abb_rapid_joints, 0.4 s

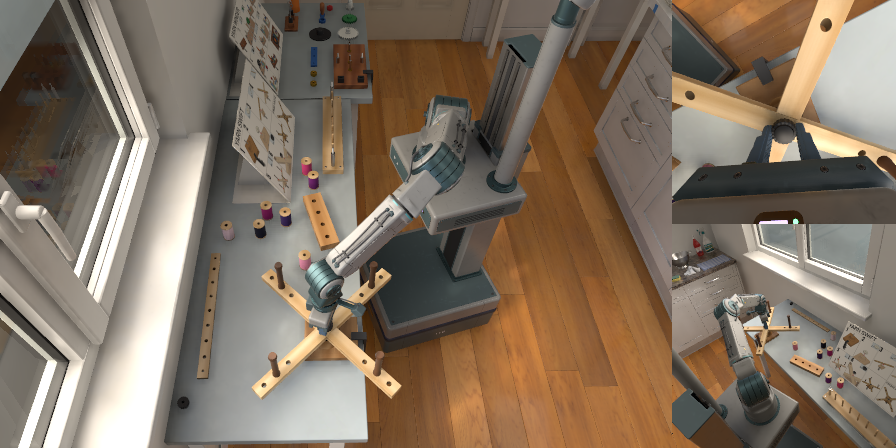R joints -61 63 -40 72 42 59 52, 546 408 855, 0 0 -100, 58 81 0, 33. Torso joints 539. Base. Camera 701 989 2065, -18 -58 -79, -96 29 0
MoveAbsJ [-61.3,63.3,-39.9,72.1,41.8,59.1,51.8], vmax, fine, tool0;
g_MoveTo 32.8;
Set_torso [538.9];
Set_base [0.0,0.0,0.0];

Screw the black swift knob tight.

MoveAbsJ [-65.3,67.0,-49.0,71.8,51.1,63.3,99.7], vmax, fine, tool0;
g_MoveTo 22.9;
